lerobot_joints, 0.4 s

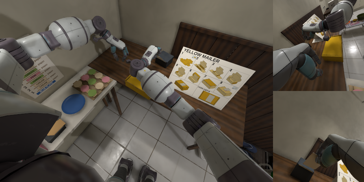R joints 52 3 -66 81 -47 -87 83, 791 112 984, 70 -28 -66, 61 -25 75, 0, tips 22 51 152, 30 66 154, 6 68 153. L joints 71 58 -69 81 110 -65 -59, 687 358 962, -8 -3 -100, -32 95 0, 20, tips 21 -38 153, 30 -78 154, 6 -78 155. Torso joints 554. Base. Camera 114 24 1521, 51 18 -84, 34 -94 0
{"right_j1.pos": 51.6, "right_j2.pos": 2.9, "right_j3.pos": -65.6, "right_j4.pos": 81.5, "right_j5.pos": -46.8, "right_j6.pos": -86.8, "right_j7.pos": 82.8, "right_grip.pos": 0, "right_thumb_x.pos": 22.0, "right_thumb_y.pos": 50.6, "right_thumb_z.pos": 151.7, "right_index_x.pos": 29.7, "right_index_y.pos": 65.8, "right_index_z.pos": 153.6, "right_middle_x.pos": 5.9, "right_middle_y.pos": 67.9, "right_middle_z.pos": 153.4, "left_j1.pos": 70.8, "left_j2.pos": 58.5, "left_j3.pos": -68.9, "left_j4.pos": 80.9, "left_j5.pos": 110.4, "left_j6.pos": -65.3, "left_j7.pos": -58.8, "left_grip.pos": 17, "left_thumb_x.pos": 21.5, "left_thumb_y.pos": -38.1, "left_thumb_z.pos": 152.9, "left_index_x.pos": 30.3, "left_index_y.pos": -78.5, "left_index_z.pos": 154.2, "left_middle_x.pos": 5.8, "left_middle_y.pos": -78.4, "left_middle_z.pos": 154.7, "t1.pos": 554.1, "forward.pos": 0.0, "left.pos": 0.0, "turn_left.pos": 0.0}

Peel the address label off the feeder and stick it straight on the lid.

{"right_j1.pos": 46.5, "right_j2.pos": 7.2, "right_j3.pos": -73.0, "right_j4.pos": 93.6, "right_j5.pos": -55.7, "right_j6.pos": -91.1, "right_j7.pos": 82.7, "right_grip.pos": 0, "right_thumb_x.pos": 23.4, "right_thumb_y.pos": 62.2, "right_thumb_z.pos": 147.4, "right_index_x.pos": 29.1, "right_index_y.pos": 56.1, "right_index_z.pos": 149.7, "right_middle_x.pos": 6.2, "right_middle_y.pos": 64.4, "right_middle_z.pos": 151.5, "left_j1.pos": 70.8, "left_j2.pos": 58.5, "left_j3.pos": -68.9, "left_j4.pos": 80.9, "left_j5.pos": 110.4, "left_j6.pos": -65.2, "left_j7.pos": -58.9, "left_grip.pos": 17, "left_thumb_x.pos": 21.2, "left_thumb_y.pos": -38.4, "left_thumb_z.pos": 152.8, "left_index_x.pos": 30.1, "left_index_y.pos": -77.6, "left_index_z.pos": 154.3, "left_middle_x.pos": 5.8, "left_middle_y.pos": -78.4, "left_middle_z.pos": 154.6, "t1.pos": 554.5, "forward.pos": -0.1, "left.pos": 0.0, "turn_left.pos": 0.0}
